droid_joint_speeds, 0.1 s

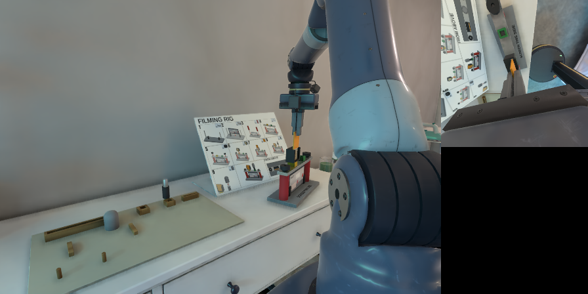R joints 41 34 66 0 79 32, 442 -335 1142, 1 0 -100, -96 -29 -1, 3. Torso joints 585. Base. Camera -45 331 1263, 79 -58 -21, -59 -80 -1

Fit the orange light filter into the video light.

[0.01, 0.02, 0.04, 0.00, -0.06, -0.01, 1.00, 0.000, 0.000, 0.000, 0.00]
